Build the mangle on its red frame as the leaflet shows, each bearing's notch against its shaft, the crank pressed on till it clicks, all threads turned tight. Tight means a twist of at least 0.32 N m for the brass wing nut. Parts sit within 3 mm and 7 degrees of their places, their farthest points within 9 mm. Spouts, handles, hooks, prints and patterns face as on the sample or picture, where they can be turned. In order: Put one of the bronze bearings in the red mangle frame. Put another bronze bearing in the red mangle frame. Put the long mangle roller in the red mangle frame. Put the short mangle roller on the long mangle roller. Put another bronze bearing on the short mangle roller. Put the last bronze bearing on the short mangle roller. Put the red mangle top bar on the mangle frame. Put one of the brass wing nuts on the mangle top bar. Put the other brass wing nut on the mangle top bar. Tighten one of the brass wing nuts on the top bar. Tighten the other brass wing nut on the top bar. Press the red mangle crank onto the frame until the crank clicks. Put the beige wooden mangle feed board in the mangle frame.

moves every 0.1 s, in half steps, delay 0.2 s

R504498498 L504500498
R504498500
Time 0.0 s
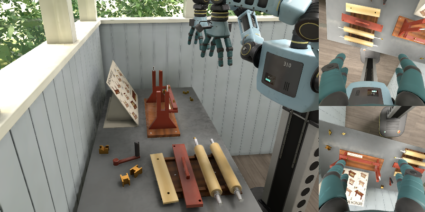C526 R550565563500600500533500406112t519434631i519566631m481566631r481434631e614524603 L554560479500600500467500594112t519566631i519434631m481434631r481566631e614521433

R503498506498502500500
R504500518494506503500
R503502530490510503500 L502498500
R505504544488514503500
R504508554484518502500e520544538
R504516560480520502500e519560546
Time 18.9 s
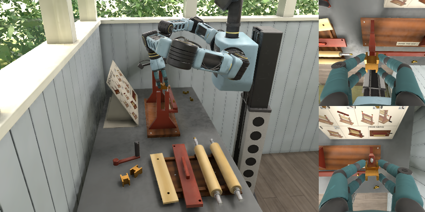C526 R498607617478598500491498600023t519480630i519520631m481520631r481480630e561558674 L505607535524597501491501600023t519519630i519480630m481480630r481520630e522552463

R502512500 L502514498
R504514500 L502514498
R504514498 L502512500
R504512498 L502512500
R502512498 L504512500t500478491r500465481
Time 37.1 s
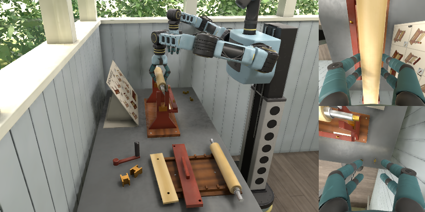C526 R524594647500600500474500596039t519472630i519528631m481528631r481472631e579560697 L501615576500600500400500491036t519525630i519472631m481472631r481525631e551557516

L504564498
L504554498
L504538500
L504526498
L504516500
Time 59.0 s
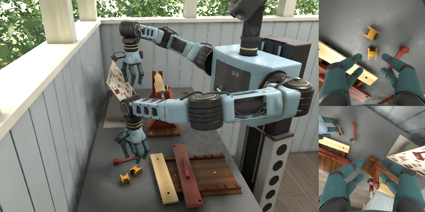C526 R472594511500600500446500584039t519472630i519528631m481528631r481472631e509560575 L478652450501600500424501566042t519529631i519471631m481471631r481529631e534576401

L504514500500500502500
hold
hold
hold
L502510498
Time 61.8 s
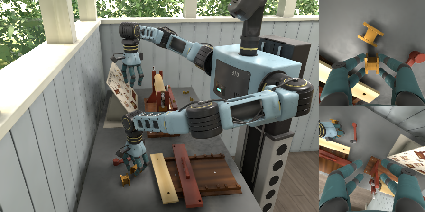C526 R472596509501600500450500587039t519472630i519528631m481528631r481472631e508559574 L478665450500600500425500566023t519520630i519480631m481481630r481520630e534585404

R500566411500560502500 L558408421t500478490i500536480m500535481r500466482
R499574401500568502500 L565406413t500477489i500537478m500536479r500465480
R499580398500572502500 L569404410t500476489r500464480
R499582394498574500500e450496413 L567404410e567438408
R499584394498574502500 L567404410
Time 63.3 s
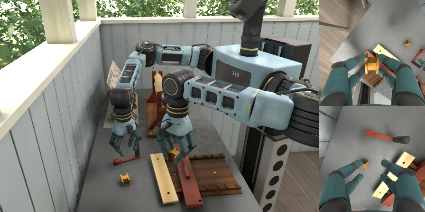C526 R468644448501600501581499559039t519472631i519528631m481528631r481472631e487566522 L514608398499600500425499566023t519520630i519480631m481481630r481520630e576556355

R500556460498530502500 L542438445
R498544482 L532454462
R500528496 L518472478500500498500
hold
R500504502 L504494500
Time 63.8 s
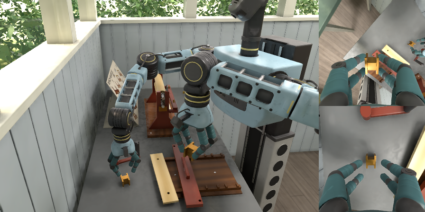C526 R468656437501600501594499535039t519472630i519528631m481528631r481472631e489575506 L524595385499600500425499566023t519520630i519480631m481481630r481520630e591555351

hold
hold
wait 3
L501498506
L499498506
hold
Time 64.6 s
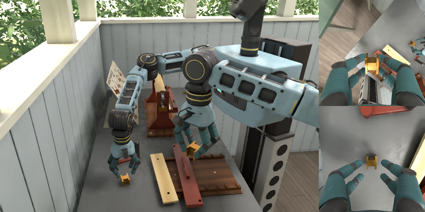C526 R468658437500600501594500535039t519472630i519528631m481528631r481472631e490576506 L524594384500600501425499566023t519520630i519480631m481481630r481520630e592555351

hold
hold
R502510504498500500500 L502498504
R501522506
R501536506
R501540506
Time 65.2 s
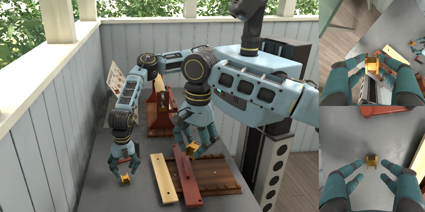C526 R468658437500600500594500535039t519472631i519528631m481528631r481472631e490576506 L524594384500600501425499566023t519520630i519480631m481481630r481520630e591555351

R500540504
R500534502t500504500i500495500m500495500r500505500
R502524502
R502514504m500495500r500505500
Rt500504500i500495500m500495500r500505500
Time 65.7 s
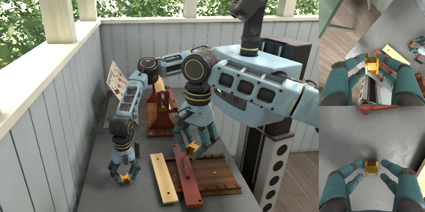C526 R468666438500600500594500535037t519473631i519527631m481527631r481473631e490581505 L524594384500600501425499566023t519520630i519480631m481481630r481520630e592555351

Ri500495500m500496500r500505500
Rt500504500
Rt500505499i500491497m500490497r500510497
Rt500517494i500473488m500472488r500527488
Rt500526487i500460476m500459476r500540476
R500498502m500461476
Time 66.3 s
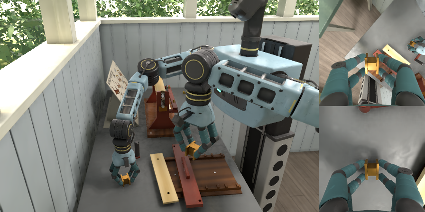C526 R468668438500600500594500535026t519479631i519521631m481521631r481479631e490582505 L524594384500600501425499566023t519520630i519480631m481481630r481520630e592555351

Rt500524489i500463479m500463478r500537478
Rt500522490i500464479r500536479
hold
Rm500464479
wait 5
R502496504 Lt500478491m500536478
hold
hold
hold
R500486502
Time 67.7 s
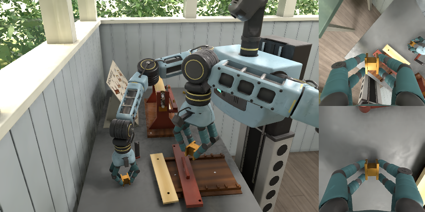C526 R468668438500600500594500535023t519480630i519520631m481520631r481480630e490582505 L524594384500600501425499566023t519520630i519480630m481481630r481520630e592555351

R500470502498498500500e496482500
R500448502498484500500m500463478e495466507
R502432502500466500500e495458509
R502418502500448500500e493458511
R502412502500434500500
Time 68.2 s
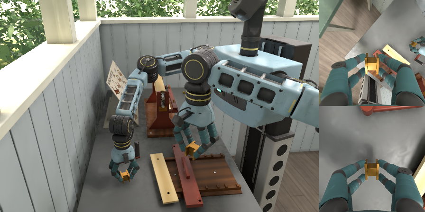C526 R468662438500600499592500539023t519480630i519520631m481520631r481480630e490579506 L524594384500600501425499566023t519520630i519480630m481481630r481520630e592555351

R502406500500426500500
R502406500500422500500
R502406500500422500500
R502406500500422500500
R502406500500422500500
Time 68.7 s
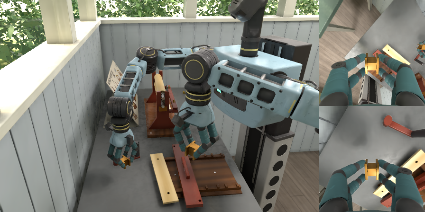C526 R468646437500600499567501575023t519480630i519520631m481520631r481480630e489570509 L524594384500600501425499566023t519520630i519480630m481481630r481520630e592556351

R502406500500422500500
R502406500500422500500
R502406500500422502500
R502408500500422502500
R502406500500422500500
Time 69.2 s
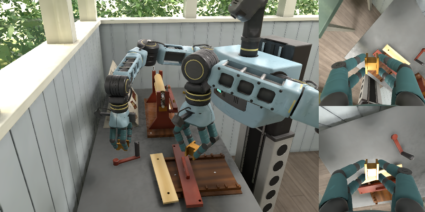C526 R468624437500600499510501599023t519480630i519520631m481520631r481480630e489562511 L524594384500600501425499566023t519520630i519480630m481481630r481520630e592556351

R502406500500422500500
R500408502500424500500
R502414502500428500500
R502420502500434500500
R502436502500446500500
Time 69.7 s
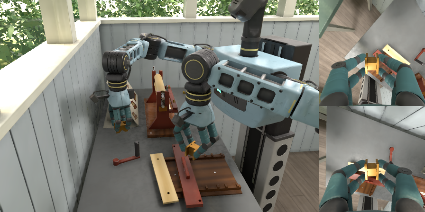C526 R468605436500600499455500589023t519480630i519520631m481520631r481480630e491556510 L524594384500600501425499566023t519520630i519480630m481481630r481520630e592556351

R502454502500460500500
R502474502
R502486502500490500500
hold
hold
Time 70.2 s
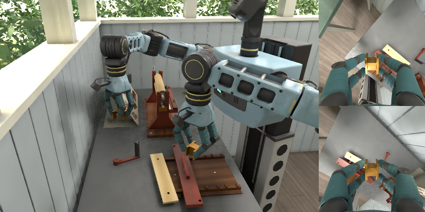C526 R468594436500600500429500571023t519480630i519520631m481520631r481480630e493552508 L524594384500600501425499566023t519520630i519480630m481481630r481520630e592556351

hold
hold
B498495495
B495487485
B491477474
B487467464
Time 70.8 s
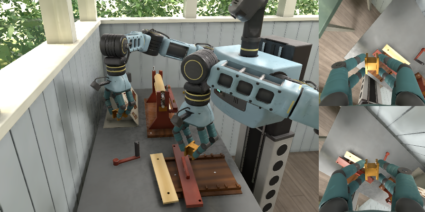C526 R468594438500600500430500571023t519480630i519520631m481520631r481480630e493551509 L523594385500600501426499567023t519520630i519480630m481481630r481520630e591556352

R500498514 B484459455
B481453447
B478447440
B475442435
B473440431
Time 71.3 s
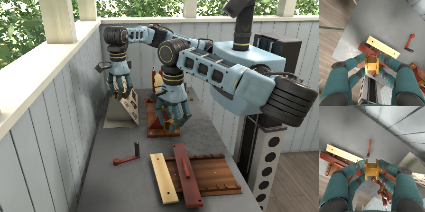C526 R463594482500600500442500581023t519480630i519520631m481520631r481480630e499551544 L510594422500600501437500578023t519520630i519480630m481481630r481520630e573555374

B472438429
B473437429
B474439431
B475442433
B476445438
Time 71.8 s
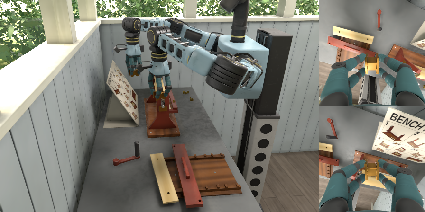C526 R472594552500600499465501594023t519480630i519520631m481520631r481480630e522551602 L501594482500600500460500592023t519520630i519480630m481481630r481520630e550555418

B479450444
B482457452
B486465460
B489474470
Li500537477 B493483480
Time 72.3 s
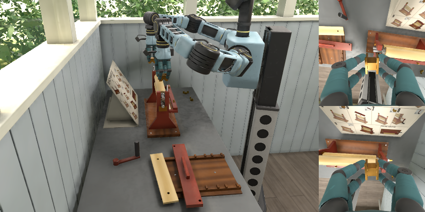C526 R492594607500600499486501599023t519480630i519520631m481520631r481480630e553551645 L506594531500600500480500598023t519520630i519480630m481481630r481520630e540555460

B497492491
hold
hold
R500510496 L497502488500502500500 B500500500
R500522498502500500500 L496506482500504500500
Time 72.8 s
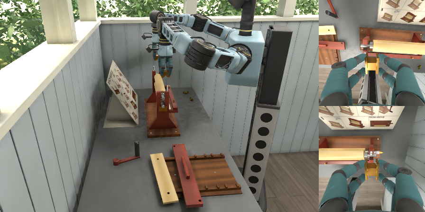C526 R498594617500600499491501600023t519480630i519520631m481520631r481480630e564552656 L508594541500600500485500599023t519520630i519481630m481481630r481520630e538556473

R502532500 L493516471500508500500
R500534500 L488524461500510502500
R502526498 L488530465
L494530479
L499520492498502500500
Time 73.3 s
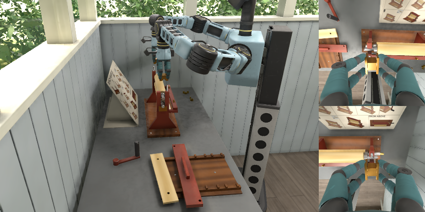C526 R498600617500600501491499600023t519480630i519520631m481520631r481480630e563553656 L506597536500600501489499599023t519520630i519481630m481481630r481520630e540558470

hold
hold
hold
hold
L504498502
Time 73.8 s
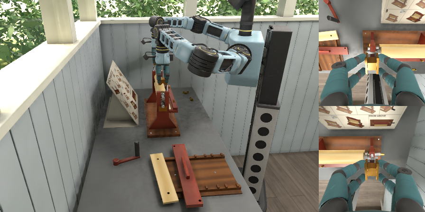C526 R498601617500600500491500600023t519480630i519520631m481520631r481480630e563554656 L505601534500600500491500600023t519520630i519481630m481481630r481520630e541560468

R504502502 L504502504
R504506504 L504506504500502500500
R504510504 L504510504
R504512504 L504512504500502498500
R504512502 L504512504
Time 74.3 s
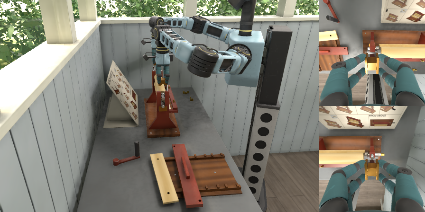C526 R498601617500600500491500600023t519480630i519520631m481520631r481480630e563554657 L505602534500600500491500600023t519520630i519481630m481481630r481520630e541560468

R504512502 L504512504498500498500
R504512502 L504512504
R504512502502502500500 L504512502
R504512502t500522491i500463478m500462477r500536480 L502512502
R504512502500500500500 L502512502
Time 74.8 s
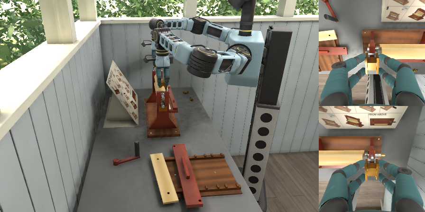C526 R498604617500600501491499600023t519480630i519520631m481520631r481480630e563556657 L505605535501600499492501600023t519520630i519481630m481481630r481520630e541561468

R504512502 L502512502
R504512502 L504512502
R504512502 L504512502
R504512502t500521491i500464479m500463477 L504512502
R504510502 L502512502
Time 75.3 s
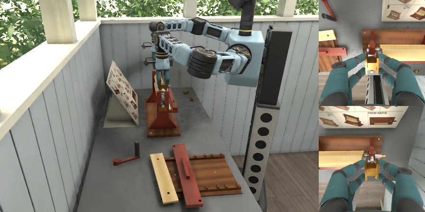C526 R498607617500600501491499600023t519480630i519519630m481520631r481480630e563557658 L505608535501600499492501600023t519520630i519481630m481481630r481520630e541562468

R502510502 L502512502
R502512502 L502512502
R502512502 L504512502
R504512502 L504512500
R504510502 L502512502
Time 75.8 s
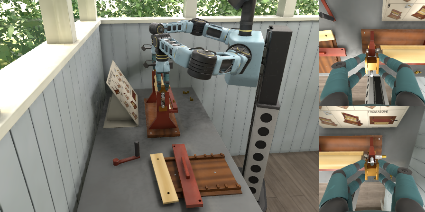C526 R498610617501600501491499600023t519480630i519519630m481519631r481480630e562558658 L505611535501600499492501600023t519520630i519481630m481481630r481520630e541563468

R504512502 L502512502
R504514502 L502512502
R502512500 L502514502t500478492i500538477m500537478r500464480
R504512500 L504512502
R504512500 L504512502
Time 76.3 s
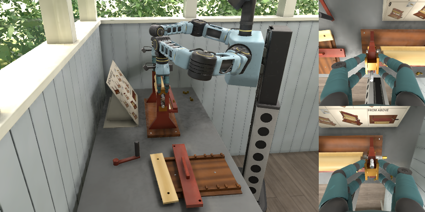C526 R498613617500600501491499600023t519480630i519519630m481519631r481480630e562559658 L505614535501600499492501600023t519520630i519481630m481481630r481520630e541564468

R504512502 L502512502
R502512502 L502512502t500479492i500536478m500535479r500466481
R502512500 L502510502t500480492i500535479m500534480r500467482
R502512500 L502506502i500535480m500534481r500467483
R504512500 Lt500481493i500534480
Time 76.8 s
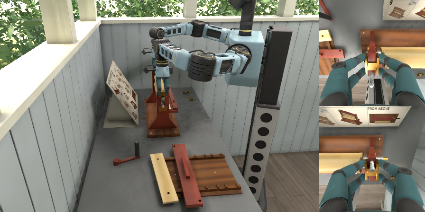C526 R498616617500600501491499600023t519480630i519519630m481519631r481480630e562561659 L505617535501600499492501600023t519520630i519481630m481481630r481520630e541565468

L502500502
Lr500468483
hold
hold
Rt500517493i500471485m500470484r500529486 Lt500485495i500527487m500526487r500475489
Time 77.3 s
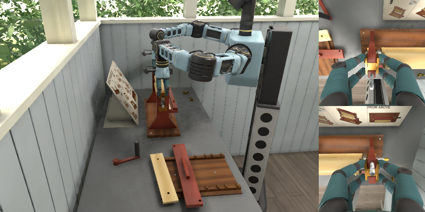C526 R498618617500600501491499600023t519480630i519519630m481519631r481480630e562562659 L505618535501600499492501600023t519520630i519481630m481481630r481520630e541565468

R502498500t500506498i500489496m500489496r500510496 L502498502t500495499i500510497m500509497r500491497
Rt500499500i500501500m500501500r500499500 Lt500501500i500499500m500499500r500501500
Rt500497500i500503500m500503500r500497500 Lt500503500i500497500m500497500r500503500
Rt500496500i500504500m500504500r500496500 Lt500505500i500496500m500496500r500505500
R502494502 L502496500
R502484502t500497500r500496500 L502486500r500502500
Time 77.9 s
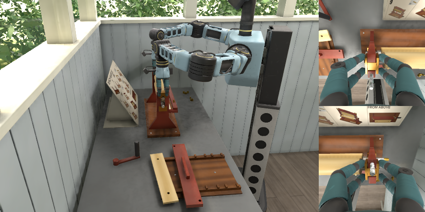C526 R498618617501600501491499600028t519478630i519522631m481522631r481478631e562562659 L505618535501600499492501600028t519522631i519478631m481478631r481523631e541565468

R504470504 L502470500t500497501i500503501m500503501r500497501
R505444513t500499500i500502500m500502500r500497500 L506442497500498500500t500488497i500518495m500517495r500483495e502480502
R511422529t500499501m500502500 L509420487500494500500t500476491i500534484m500534485r500466485e510478495
R519418560t500499501i500502500m500502500 L515418456500478500500t500496499i500506499m500505499r500495499e528486479
R528428594t500499501r500499501 L524436423498460500500t500508503i500488504m500488504r500510504
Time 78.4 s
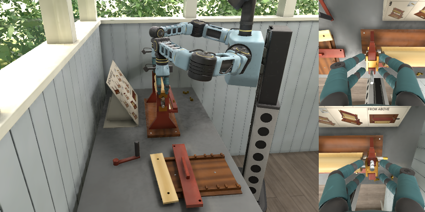C526 R498614617500600501491499600034t519474630i519525631m481525631r481474630e562560659 L505614535501600499491501600025t519521631i519480631m481480630r481521630e541564468

R535444619 L531478394498446500500m500481507r500512505
R538458629500500500500t500499500 L534520384500440500500t500506502m500488504r500508503
R537468637 L533552380500436500500
R535472639 L533568380498436500500m500499501
R534474631500500500500 L533572380498436500500
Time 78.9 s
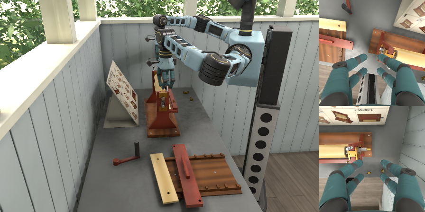C526 R503600636500600501491499600038t519473631i519527631m481527631r481473631e571555670 L509604519500600500465500594023t519520631i519481630m481480631r481521631e552566459

R533478615e547496541 L535574380498436498500
R526482590 L535574380498436498500e609554480
R519488564 L535574380496436500500
R510492537 L533574380496438500500
L535574380498438500500
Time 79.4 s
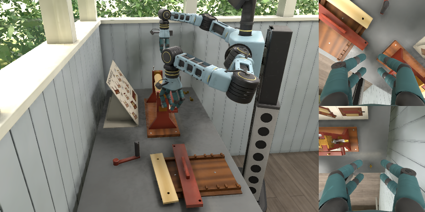C526 R510594661499600500491500600038t519472631i519527631m481527631r481473631e582554682 L515619494501600501427500568025t519521631i519480631m481479632r481521632e576579450

L535574378498438500500e587524507
L535574378498436500500e577522510
L535574380498436500500e562518511
L534572384498440500500e554518512
L531568398496446500500
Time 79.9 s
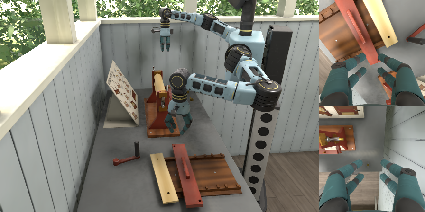C526 R511594666500600500491500600038t519472631i519527631m481527631r481473631e584554683 L522634469500600501404500529025t519521631i519480631m481479632r481521632e596586450

L525564415496456500500
L518556446496470500500
L511546471
L507530489
hold
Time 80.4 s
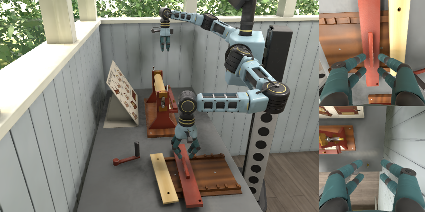C526 R511593666500600500491500600038t519472631i519527631m481527631r481473631e584554683 L526647450500600501400500496025t519521631i519480631m481479632r481521632e603588452

R504500502
hold
hold
hold
hold
hold
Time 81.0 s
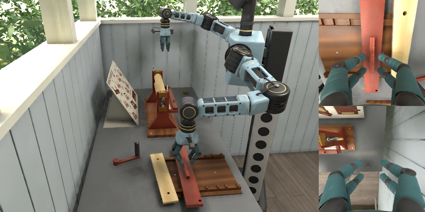C526 R511594666500600500491500600038t519472631i519527631m481527631r481473631e584554683 L527652448500600500400500491025t519521631i519480631m481479632r481521632e603588452

R502500502
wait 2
L502510500e498510502
L502522500e496506500
L502534500e494508501
L502540500
L502540502
L502534502t500496500i500504500m500506499r500494499
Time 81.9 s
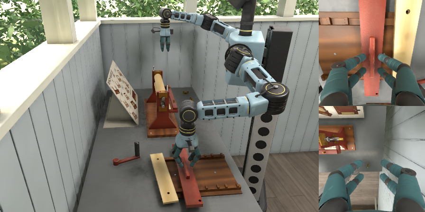C526 R511594666500600500491500600038t519472631i519527631m481527631r481473631e584554683 L527656447500600500400500491025t519521631i519480631m481479632r481521632e603589452

L504522502
L504512500t500496501m500506500r500494500
Lt500496500i500504500m500505500r500495500
Lt500495500m500505500r500495500
Lt500494500i500504501m500505500r500495500
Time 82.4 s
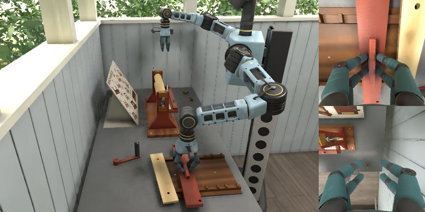C526 R511594666500600500491500600038t519472631i519527631m481527631r481473631e584554683 L527662448500600500400500491017t519517631i519483631m481485631r481516631e602590452

L502500502t500499500i500504501m500501500r500500499
L502500502i500504500r500501499
Lt500492496i500509496m500512495r500488495
Lt500479490i500525486m500528485r500470485
R502500502 Lt500470482i500538472m500540471r500459471
Lt500469480i500540468m500542466r500457467
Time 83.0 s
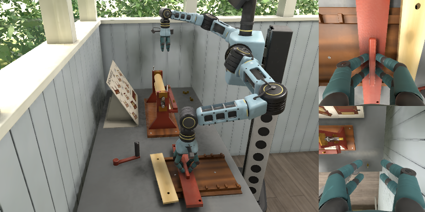C526 R511594666500600500491500600038t519472631i519527631m481527631r481473631e584554683 L527662448500600500400500491009t519513631i519488631m481488631r481513631e602590452

Lt500470481i500540468r500458468
hold
Lm500542467
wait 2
L502484502
L502468504
L504442516e510500503
L506420536e512498503
L507406564e512498503
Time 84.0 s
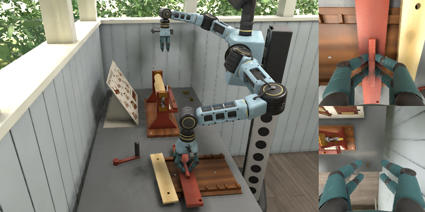C526 R510594666500600500491500600038t519472631i519527631m481527631r481473631e584554683 L527662447500600500400500491007t519511630i519488631m481489631r481512630e602589452

L509392586e506498501
L509390598502500500500
L509392604
L509398606
L512400607
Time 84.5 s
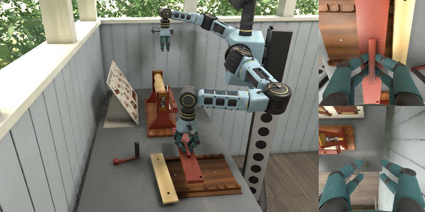C526 R510594666500600500491500600038t519472631i519527631m481527631r481473631e584554683 L528643460500600500400500491007t519511630i519488631m481489631r481512630e605589452

L512400607
L512400607
L510402608
L510402610t500471482i500540467m500542466e402474490
L506406612e385466496
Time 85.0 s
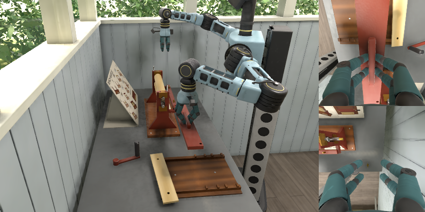C526 R510594666500600500491500600038t519472631i519527631m481527631r481473631e584554683 L530624482500600500400500491007t519511630i519488631m481489631r481512630e598586450

L500410615500500500500
L493418619
L485424622
L478434627
L472442630
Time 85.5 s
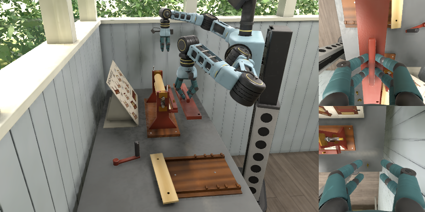C526 R510594666500600501491499600038t519472631i519527631m481527631r481473631e584554683 L530606505500600500400500491007t519511630i519488631m481489631r481512630e575578450

L464454631
L458462631e385430587
L450472632e397436594
L446480631e408444602
L442488629e417454610
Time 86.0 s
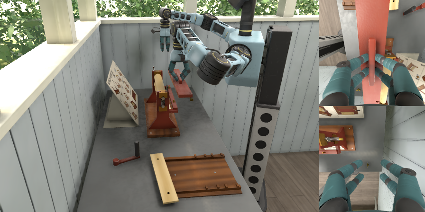C526 R510594666500600500491499600038t519472631i519527631m481527631r481473631e584554683 L523596531501600499400500491007t519511630i519488631m481489631r481512630e547563462

L439490627e428464614
L437492627e436470620
L439494623e447478620
L446498612e459486609
L456504593e470494594
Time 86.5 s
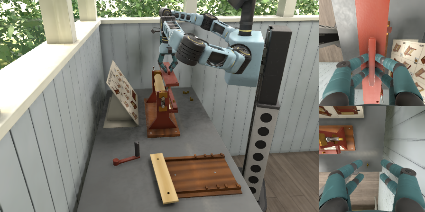C526 R510594666500600500491500600038t519472631i519527631m481527631r481473631e584554683 L511594558501600499400501491007t519511630i519488631m481489631r481512630e530553485

L470514562e481502564
L485522532t500471483i500541466r500459469e490506533
L495518511
hold
hold
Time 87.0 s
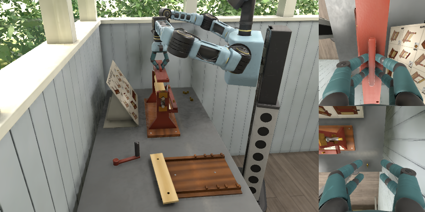C526 R510594667500600500491500600038t519472631i519527631m481527631r481473631e584554683 L502597575501600499400501491007t519511630i519488631m481489631r481512630e524552503

hold
hold
L504494500
L506498499502500500500
L506502499
L506504499
